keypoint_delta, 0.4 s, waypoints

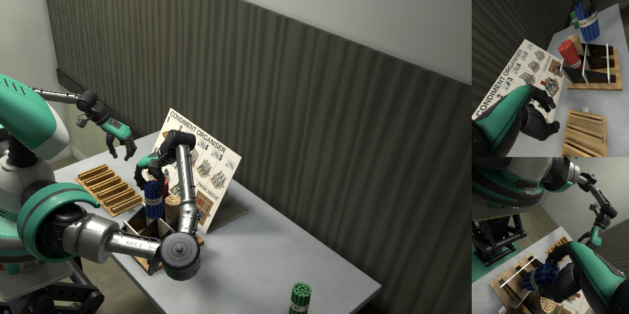R -218 921 1169, 1 100 1, -88 0 48, 45, tips 15 14 124, 24 72 125, 6 76 125, -10 43 56, -22 42 51. L -363 991 1434, 0 100 -1, -99 0 14, 26, tips 15 -27 124, 24 -67 125, 6 -67 125, -10 -40 66, -22 -39 60. Base. Camera 1194, 2 56 82, 100 -4 0

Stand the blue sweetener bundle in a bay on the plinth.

R499585495484501508509500494t501518498i499491498m500491498r500500500l501499501 L500500500495500501504500499t500500500m500500500r500500500l501500499 B500500500
